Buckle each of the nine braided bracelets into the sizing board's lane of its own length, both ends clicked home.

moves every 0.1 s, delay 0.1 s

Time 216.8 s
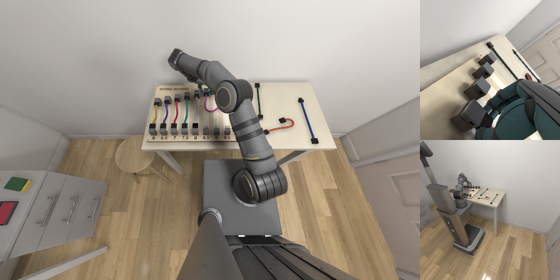C566 R498642381501600498600499498020t508523604i517555605m503556605e520581320 E500566

R498499510501502501500
Rt508525491m501489496
hold
hold
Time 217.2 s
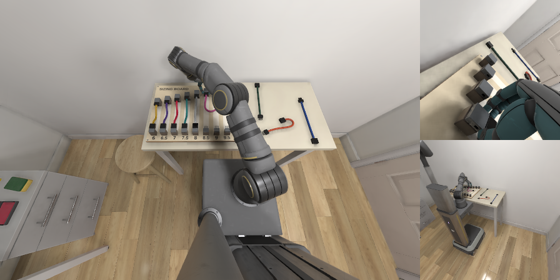C566 R498642383501600498600499495020t506524603i517556605m503557606e518585321 E500566

R500500503
R501500500
R502500498
R502499497
hold
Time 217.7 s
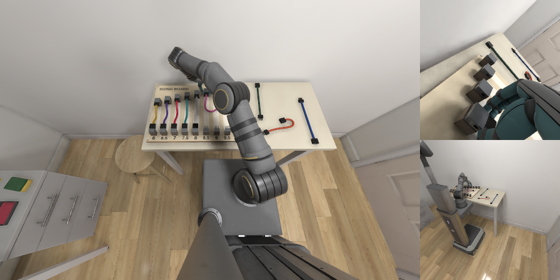C566 R498642382501600499600499495020t506524604i518556605m504557606e519583320 E500566

R502500499
Rt506525490
hold
hold
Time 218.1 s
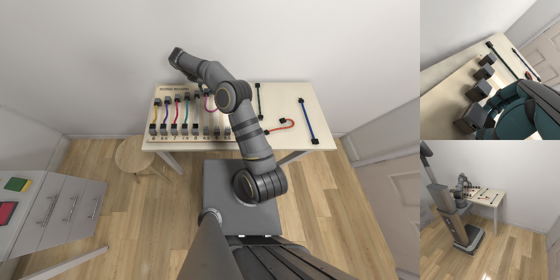C566 R498642381501600499600499496020t508523604i518555605m504556606e520582320 E500566

Rt503514497i499492498m500495499
Rt500501500i500501500m500501500
Rt500499500
Rt500499500i500502500m500502500
Rt500499500i500502500m500502500
Rt500498500i500503500m500503500
R501499500t501497500i500503500m500503500
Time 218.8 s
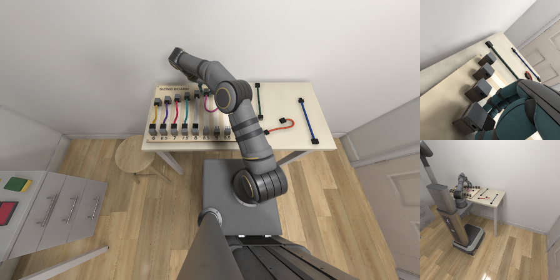C566 R498643381500600499600499496026t508520604i518557605m504558606e520582320 E500566

hold
Rt502498500
Rt503500500
R501497500500499500500t503498500i500504500m499503499
R501494500500497500500t503498500
R502490499500492500500i500503500
